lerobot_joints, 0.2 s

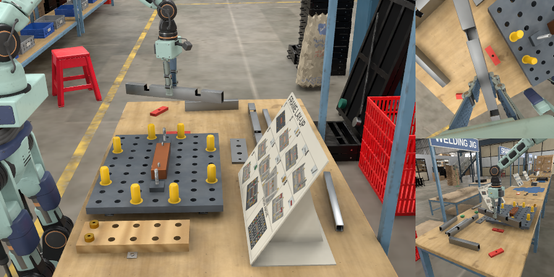R joints -53 46 -34 91 31 52 28, 507 272 982, 1 1 -100, -34 -94 -1, 25. Torso joints 451. Base. Camera 634 -1331 1523, 0 91 -42, 100 -1 -2
{"j1.pos": -52.7, "j2.pos": 46.5, "j3.pos": -33.8, "j4.pos": 90.8, "j5.pos": 31.2, "j6.pos": 51.8, "j7.pos": 27.7, "grip.pos": 18, "t1.pos": 451.0, "forward.pos": 0.0, "left.pos": 0.0, "turn_left.pos": 0.0}

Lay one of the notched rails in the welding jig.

{"j1.pos": -52.2, "j2.pos": 41.8, "j3.pos": -36.4, "j4.pos": 101.1, "j5.pos": 32.4, "j6.pos": 47.9, "j7.pos": 31.4, "grip.pos": 10, "t1.pos": 451.2, "forward.pos": -0.1, "left.pos": 0.2, "turn_left.pos": 0.0}
